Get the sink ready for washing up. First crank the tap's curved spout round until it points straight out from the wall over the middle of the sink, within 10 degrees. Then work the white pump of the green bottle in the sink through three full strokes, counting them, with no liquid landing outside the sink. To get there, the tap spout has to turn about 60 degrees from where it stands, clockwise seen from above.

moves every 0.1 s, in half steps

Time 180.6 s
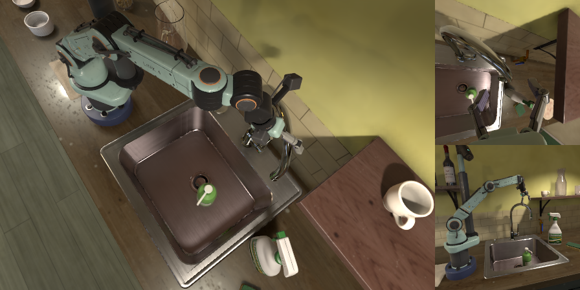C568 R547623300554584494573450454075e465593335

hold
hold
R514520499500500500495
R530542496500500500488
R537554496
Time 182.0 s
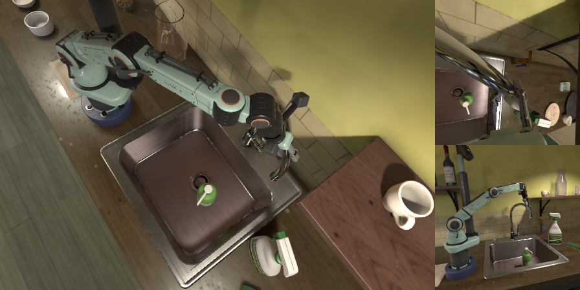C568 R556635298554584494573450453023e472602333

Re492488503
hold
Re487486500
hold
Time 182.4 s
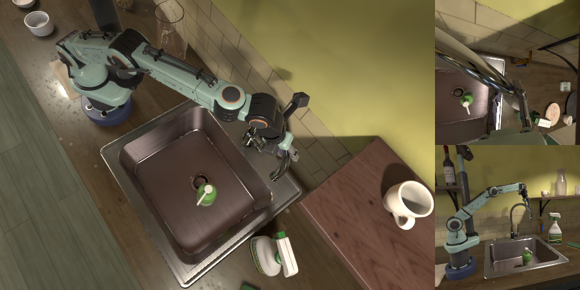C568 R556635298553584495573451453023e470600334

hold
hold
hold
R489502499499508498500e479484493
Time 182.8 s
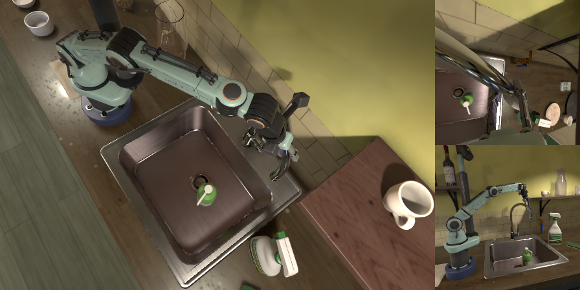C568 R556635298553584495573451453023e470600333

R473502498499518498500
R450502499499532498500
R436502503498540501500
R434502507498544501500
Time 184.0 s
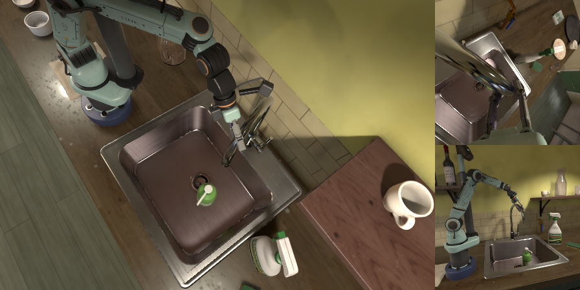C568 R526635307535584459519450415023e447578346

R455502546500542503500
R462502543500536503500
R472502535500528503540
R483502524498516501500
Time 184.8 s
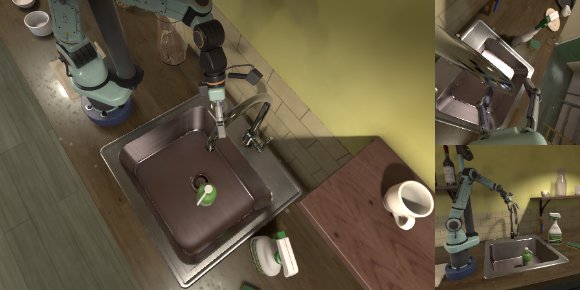C568 R518635315522584450495450414063e446576352

hold
hold
R483506501
R462514497
R434532488508500497500
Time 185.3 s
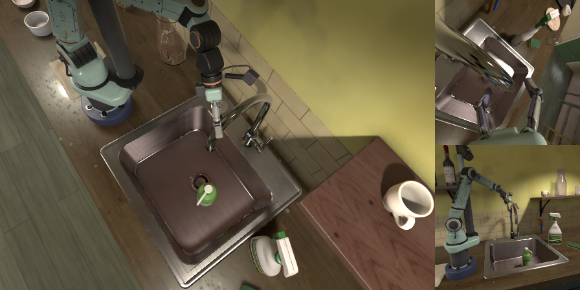C568 R515637315522584450495450414063e444575353

R419548478514500492500
R411564466521498488500
R417574456524500486478
R432580444526500484500
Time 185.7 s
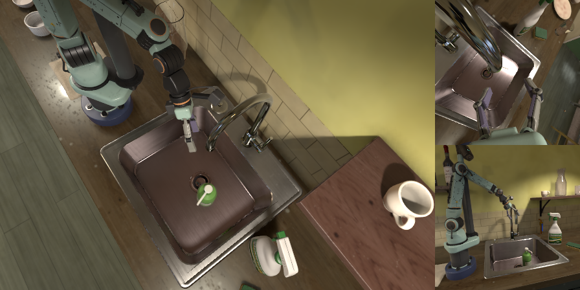C568 R500647309528587460493460409062e433571356

R453584435524500486460
R486590434523500487465
R515596439521502488467e520548377
R539602453520504489500
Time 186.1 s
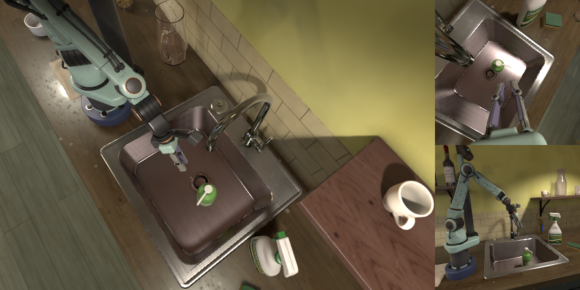C568 R495664298536589473489475404006e434576341

R551604467518504491500
R553606483515504493500
R549604494513506494500
R538594500511506494500
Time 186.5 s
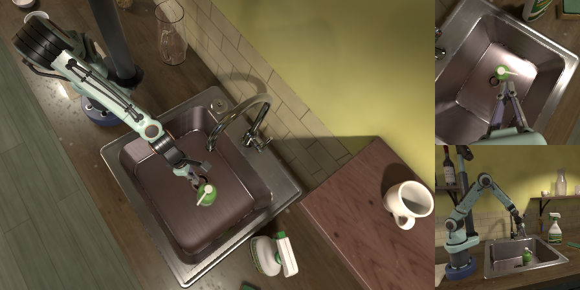C568 R504684293539590482485486402000e441590322

R528580503508504497500
R520560502503502498500
R511542501
R506522501
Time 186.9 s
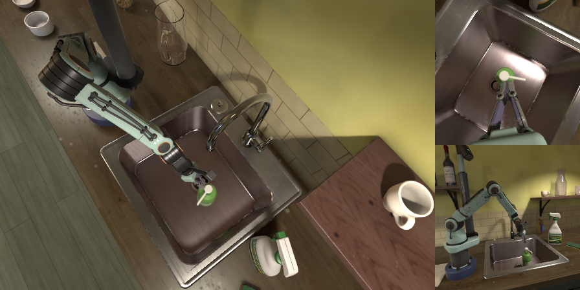C568 R509696293541590484483490402000e447599315

hold
hold
hold
R513510497
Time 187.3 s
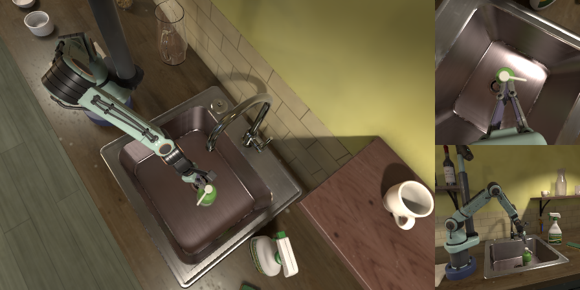C568 R509697293541590484483490402000e447600315

R525522496
R530534496
R527538496
R518542496
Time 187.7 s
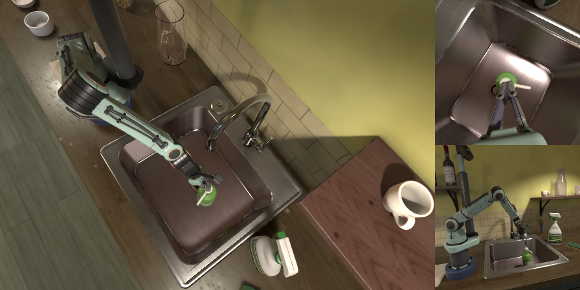C568 R514703293541590484483490402000e451606313

R509542498
R503542500
R501542502
R498542501
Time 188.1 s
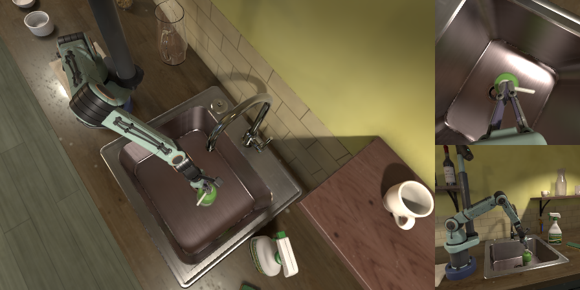C568 R515711292541590484483490402000e454612310

R497544502
R497542502
R495544504
hold
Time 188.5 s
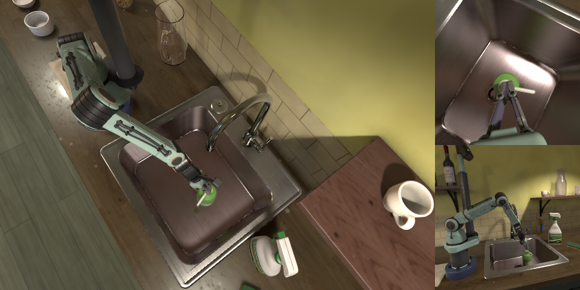C568 R515712293542589483483489402000e454614310

hold
hold
hold
hold
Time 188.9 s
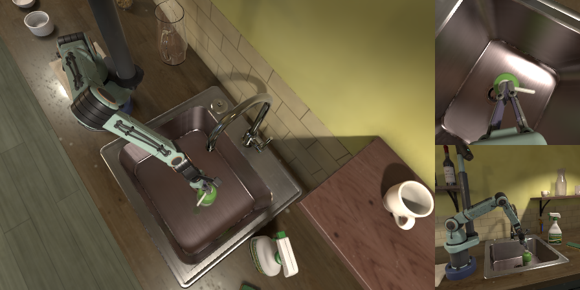C568 R515712293542589483483489402000e454614310

hold
R498522501
R498500501
R500482500
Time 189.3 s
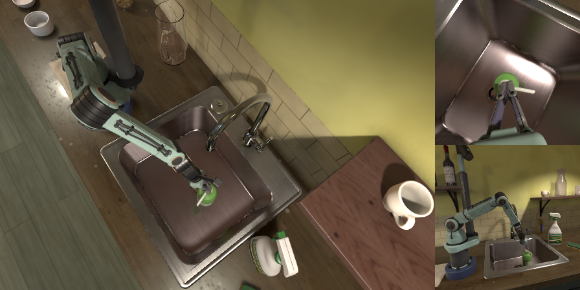C568 R515711293541589483483490402000e454613310

R500470500
R500478500
R500490500
R500512500
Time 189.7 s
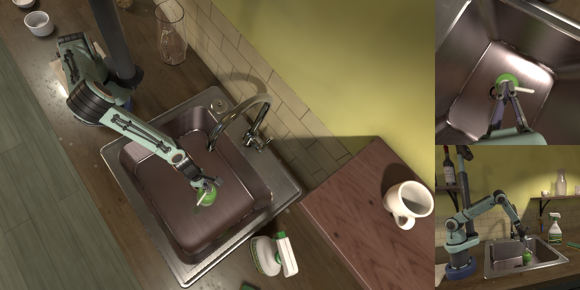C568 R515708293541590484483490402000e453610311

R500530500
R498540501
R498542501
R497540502
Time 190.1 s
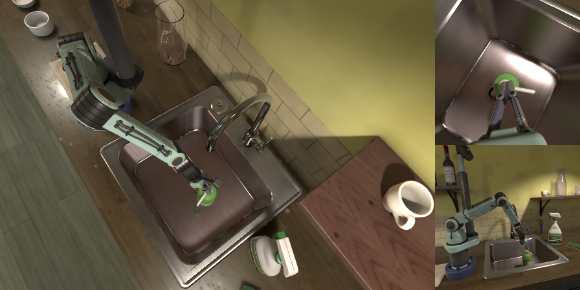C568 R515712292542589483483490402000e454614310

R497540502
R495542504
hold
hold
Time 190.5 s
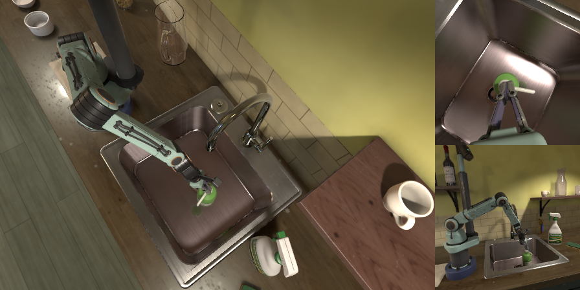C568 R515712293542589483483489402000e454614309

hold
hold
R498520501
R500500500
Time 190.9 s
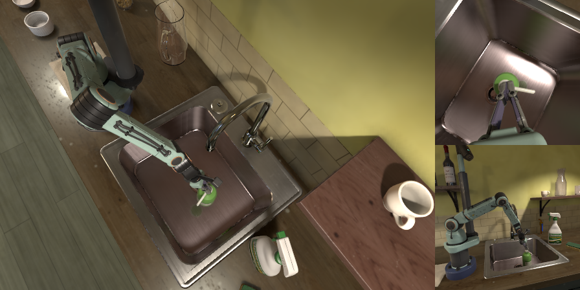C568 R515712293542589483483490402000e454614309

R500482500
R500470500
R500478500
R502492499
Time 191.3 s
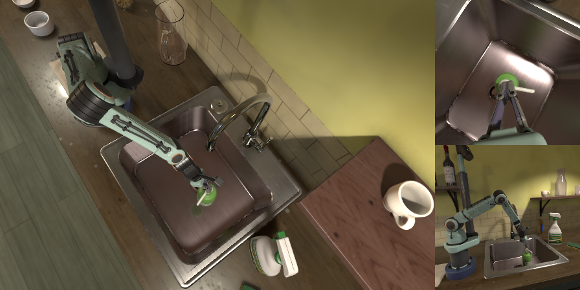C568 R515708293541590484483490402000e453611311

R500512500
R500530500
R498538501
R497540502
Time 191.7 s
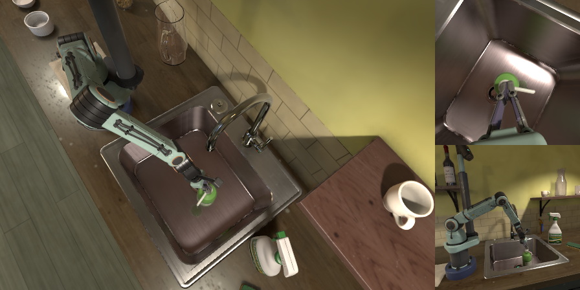C568 R515712293541590484483490402000e454613310

R497538502
R497538502
R497538502
hold
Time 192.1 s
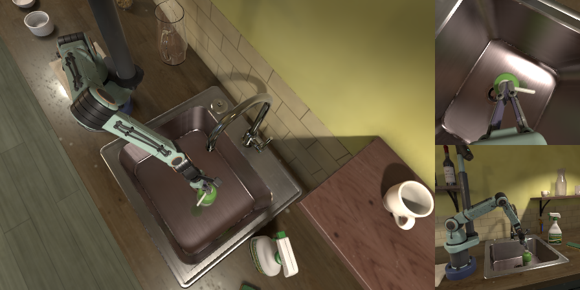C568 R515712293542589483483489402000e454614309

hold
hold
hold
hold
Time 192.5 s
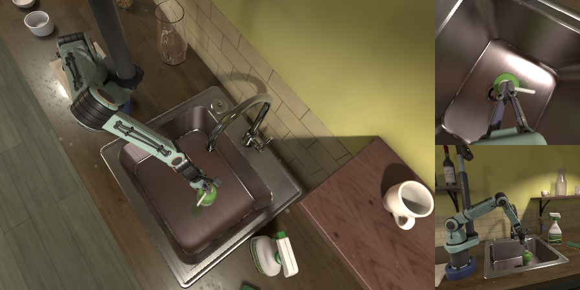C568 R515712293542589483483489402000e454614309

hold
R494512502e507504502
R493482501e499480508
R486444496e482452517
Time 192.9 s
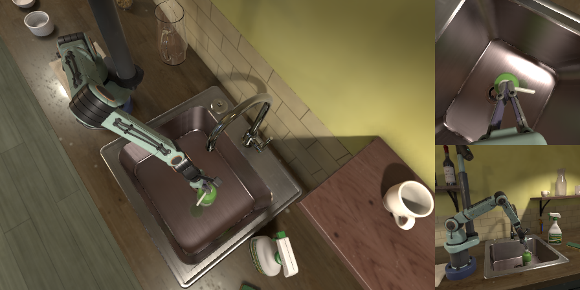C568 R514710293542589484483490402000e454612310

R476414489501500502530e465432523
R465402479
R452406472500500500540
R447428468501500502540
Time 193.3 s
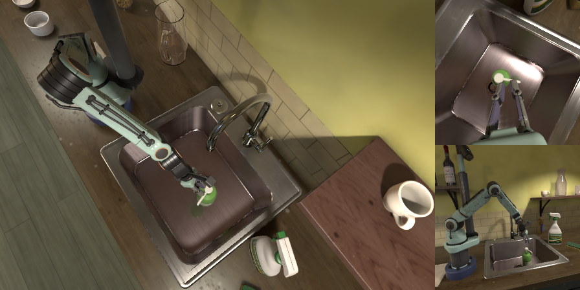C568 R507693289541590484483490402021e446599314

R448450470501500502540
R460470476500500500540
R469484481500500500540
R481492489500500500528
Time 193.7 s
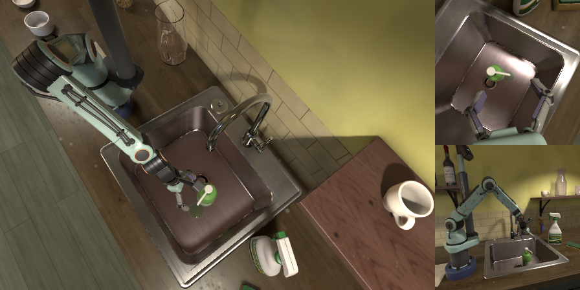C568 R500687284541590484483490402090e439594316

hold
hold
hold
hold
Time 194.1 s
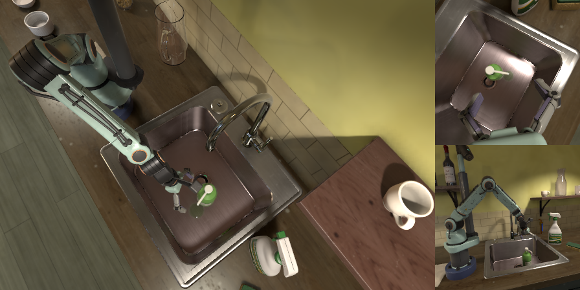C568 R499687284541590484483490402092e438594317

hold
hold
hold
hold
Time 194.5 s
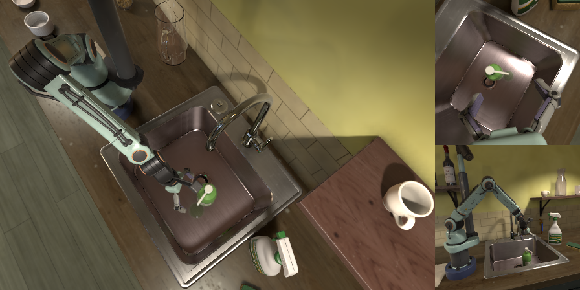C568 R499687284541590484483490402092e438594317

hold
hold
hold
hold
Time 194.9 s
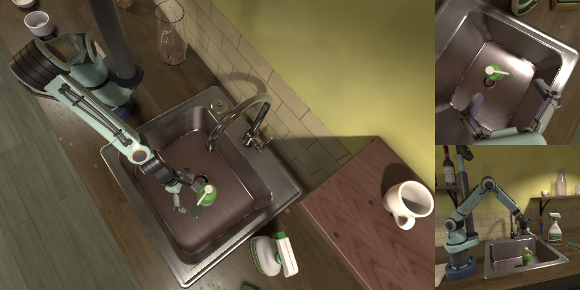C568 R499687284541590484483490402092e438594317

hold
hold
hold
hold
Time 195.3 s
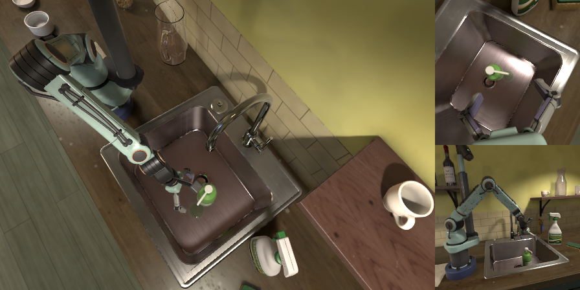C568 R499687284541590484483490402092e438594317

done
